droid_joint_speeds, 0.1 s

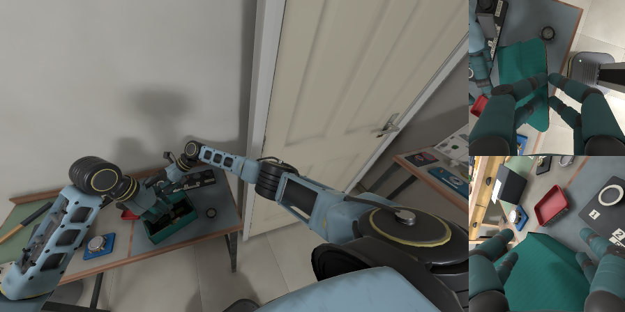R joints 56 13 -59 47 99 -58 76, 604 13 962, 10 76 -64, 45 -61 -65, 84, tips 18 -50 131, 19 50 131, -19 49 131, -19 -50 131. L joints 44 18 -45 102 57 -101 62, 457 13 1048, 3 -34 -94, -100 -7 -1, 0, tips 18 9 130, 19 -6 129, -19 -13 130, -19 9 130. Torso joints 816. Base. Camera 125 -41 1520, 62 -36 -70, -51 -86 0

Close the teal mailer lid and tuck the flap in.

[-0.01, 0.01, 0.00, 0.04, -0.02, 0.01, 0.02, 0.25, 0.000, 0.000, 0.000, 0.000, 0.000, 0.000, 0.000, 0.000, 0.000, 0.000, 0.000, 0.000, 0.00, 0.00, 0.00, 0.00, 0.00, 0.00, -0.01, 0.99, 0.000, -0.019, -0.008, 0.000, 0.027, -0.012, 0.000, 0.028, -0.009, 0.000, -0.030, -0.013, 0.000, 0.000, 0.000, 0.00]
